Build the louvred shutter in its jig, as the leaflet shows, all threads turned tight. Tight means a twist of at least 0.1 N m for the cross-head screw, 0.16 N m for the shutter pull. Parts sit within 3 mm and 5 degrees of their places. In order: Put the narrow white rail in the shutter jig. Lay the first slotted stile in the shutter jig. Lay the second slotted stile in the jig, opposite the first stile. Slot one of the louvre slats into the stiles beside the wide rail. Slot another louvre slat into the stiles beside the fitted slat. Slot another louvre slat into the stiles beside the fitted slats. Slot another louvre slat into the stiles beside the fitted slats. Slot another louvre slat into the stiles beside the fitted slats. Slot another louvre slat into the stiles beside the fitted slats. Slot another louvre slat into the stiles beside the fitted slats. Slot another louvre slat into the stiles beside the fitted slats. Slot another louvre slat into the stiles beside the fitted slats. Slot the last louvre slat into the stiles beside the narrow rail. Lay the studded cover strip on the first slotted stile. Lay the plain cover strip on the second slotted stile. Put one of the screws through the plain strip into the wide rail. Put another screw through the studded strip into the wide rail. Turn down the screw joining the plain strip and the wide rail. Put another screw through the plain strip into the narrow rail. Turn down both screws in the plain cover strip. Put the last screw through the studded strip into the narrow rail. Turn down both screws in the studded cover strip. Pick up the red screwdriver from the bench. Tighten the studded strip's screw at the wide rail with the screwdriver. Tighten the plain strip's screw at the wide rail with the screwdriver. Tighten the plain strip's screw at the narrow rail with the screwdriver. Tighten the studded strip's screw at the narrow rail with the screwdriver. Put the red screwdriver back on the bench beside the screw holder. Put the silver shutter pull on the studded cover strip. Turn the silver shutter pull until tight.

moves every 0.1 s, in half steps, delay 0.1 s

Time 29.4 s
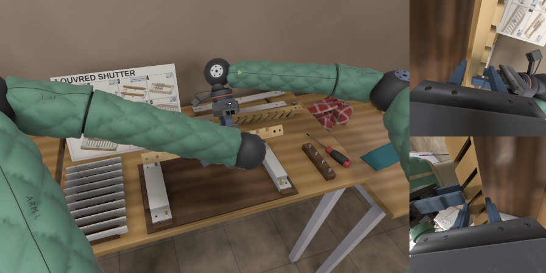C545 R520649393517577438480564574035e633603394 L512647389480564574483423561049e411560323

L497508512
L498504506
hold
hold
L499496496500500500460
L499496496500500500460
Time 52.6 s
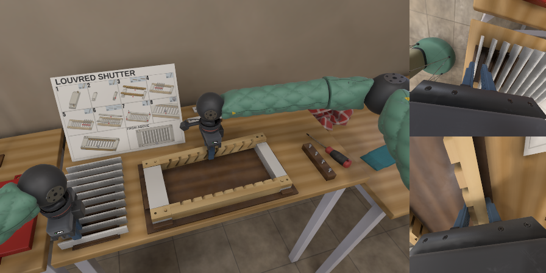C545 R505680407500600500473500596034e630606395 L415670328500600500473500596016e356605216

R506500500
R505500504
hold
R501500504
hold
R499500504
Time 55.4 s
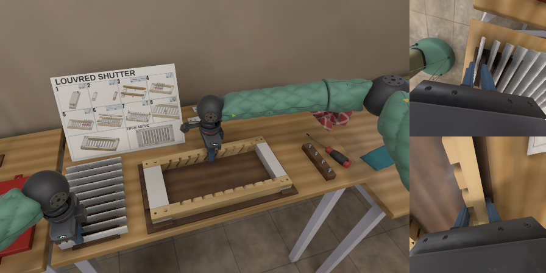C545 R505682407500600500473500596034e629608395 L415676327500600500473500596016e356606216

L502516499
L502508499
hold
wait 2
R502500501500500500513 L502496499500500500484
hold
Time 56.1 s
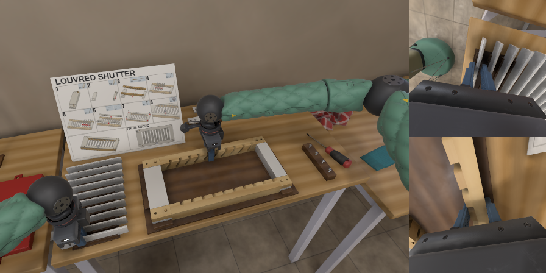C545 R505682407500600500473500596034e629608395 L415680327500600500473500596016e356607217

hold
hold
hold
hold
R503484497 L502484499
R502464499 L502464499
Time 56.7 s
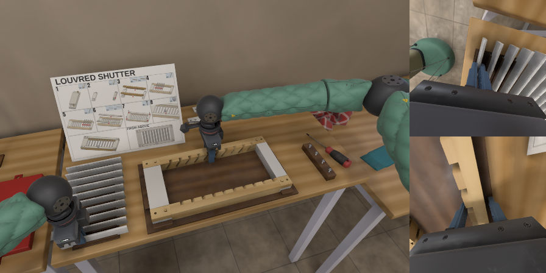C545 R504683407500600500473500596047e629608395 L415679327500600500473500596005e356607217

R505444504500506500500 L508442502502496501500e500484508
R511434512500514500500 L517424507504490501500e499476512
R519442520500524500500 L533432516508482502500e501472534
R523464530500532500500 L550460527510474503500e498470549
R524486532500536500500e502492499 L559486534512468503500
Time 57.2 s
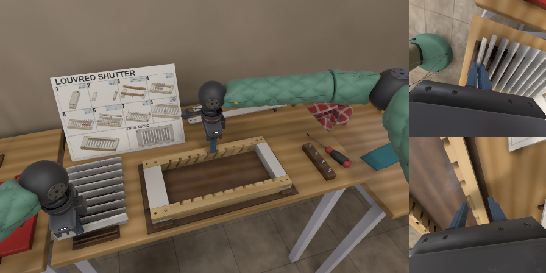C545 R506670410500600500483500599047e632602394 L418665329499600503466497594005e356603218

R525494535500538500500 L558496536513466504500
R525490535500540500500 L561496534515464506500
R526494533500538500500 L561498533513464506500
R526494533500538500500 L561496533512464508500
R526494533500538500500 L559496534512464510500
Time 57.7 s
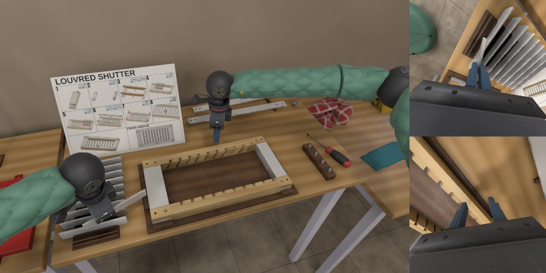C545 R513668420500600500521500598047e637600393 L435664340491599514437483575005e357594241

R526494533500540500500 L559496534512464510500
R525494535502538501500 L557496531510466509500e529464608
R525494535502538501500 L558496530510466509500e536462613
R526494533500538500500 L558496530509466511500e541468616
R526494533500538500500 L560496530507466510500e547470618
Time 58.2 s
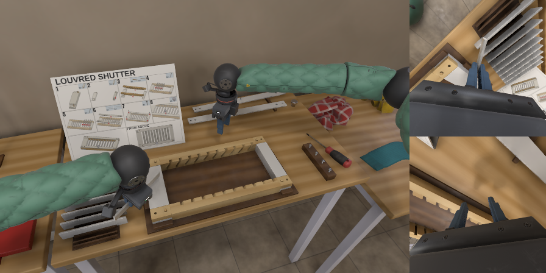C545 R519667429500600500552500586047e640599392 L448664348478596518419472552005e363586263

R524494532500538500500 L558496530507466512500e555472618
R524492532500538500500 L556496529507464512500e562476616
R526494533501538498500 L556496529507464512500e567480613
R526494533502538499500 L559496528505464512500e572480611
R526494533502538501500 L561496528504464514500e576486610
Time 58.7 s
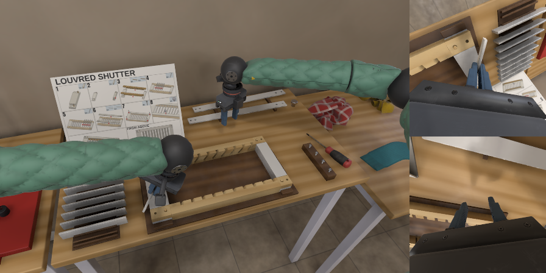C545 R525666438500600499578500562047e642599391 L463664356462591514411459522005e378577293

R525492535500538500500 L559494528502466513500e580492603
R525492535500538500500 L559494528502466513500
R523492534500538500500 L555496525502466513500
R522494531502538501500 L552498522500468513500e583496579
R522492531502538501500 L541502518499472512500e578470560
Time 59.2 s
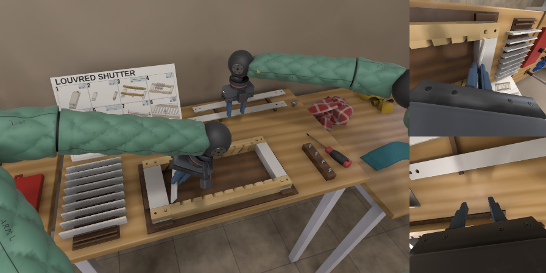C545 R532665448500600499595500531047e645598391 L479663364448585501415448492005e398573318

R523492530500538500500 L524512511500478508500e564476544
R522492531500538500500 L506520502501486504500e530500525
R520494531501538498500 L490520497
R520494533501538498500 L485516495
R520494531500538500500
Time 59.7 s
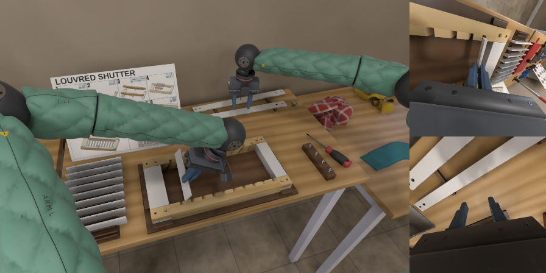C545 R538664457500600499600500495047e646598390 L484667367443581491421442478005e410569327

R523492534502538501500 L499500496500500500500
R526492533502538501500
R524494532500538500500e479502506
R523494534500538500500
R520492533501538498500
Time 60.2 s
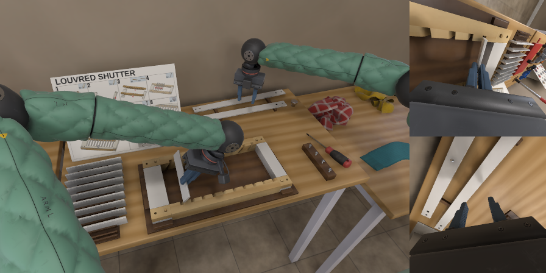C545 R545664466499600499592500460047e646597390 L484668367443581491421442478005e410570327

R520494531501538498500
R520494531500538500500
R524494532500538500500
R522492531502538501500
R522492531502538499500
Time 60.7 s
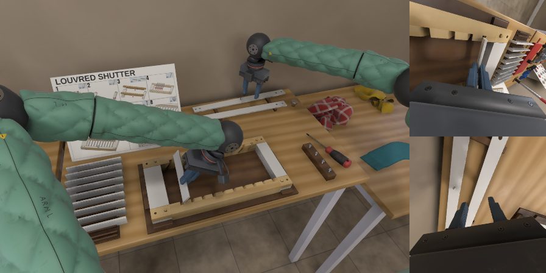C545 R551663476500600499572500431047e645597391 L483668367443582491421442478005e410570327

R522492531501538498500
R520494531500538500500
R519494528500534500500
R519494527500530500500
R513494518500522500500
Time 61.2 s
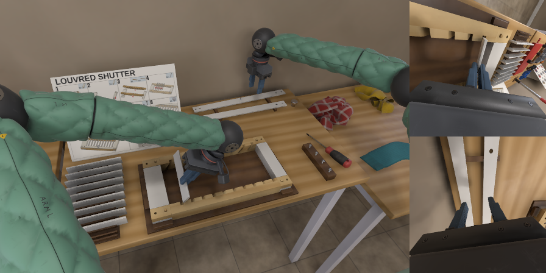C545 R556662485500600499544500410047e643597391 L483668367443582491421442478005e410570327

R507496506502510499500
hold
R499494496500500500500
hold
hold
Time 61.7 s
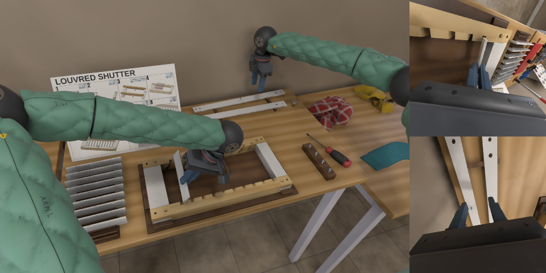C545 R558661488500600500535500406047e642597391 L483668367443582491421442478005e410570327

hold
hold
R495496494 L497498497
hold
L497498497
hold
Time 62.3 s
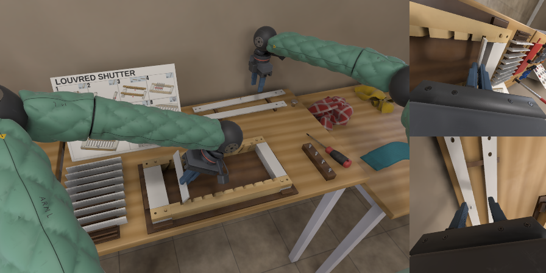C545 R558662487500600500535500406047e642597391 L483669367443582491421442478005e409570327

hold
R501496502500506500500
R505494506500510500500
R503494503
hold
hold
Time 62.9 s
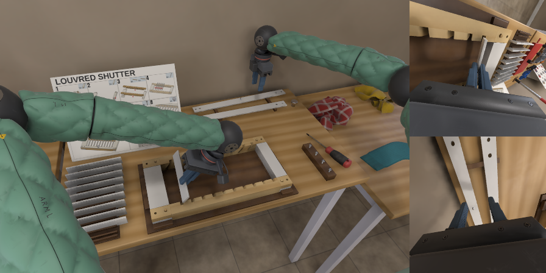C545 R559661489499600499531500405047e642597391 L483669367443582491421442478005e409570327

L495504496
L493508496
L492510493
L493506494
L496504493
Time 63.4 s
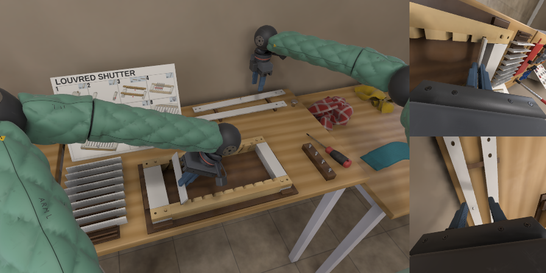C545 R559661489499600499531500405047e642597391 L482671366443582491421442478005e409571326

L496504493498498499500
L493506494
L493508496496496499500
L491510495496496499500
L487512496496496499500
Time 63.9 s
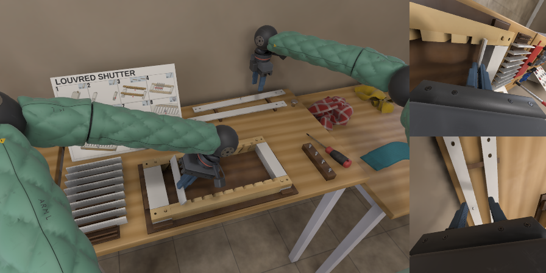C545 R559661489499600499531500405047e642597391 L481673366443582488422442478005e408572326

L485516495496498499500
L485518495496498499500
L487516496
L491512495
L495504496
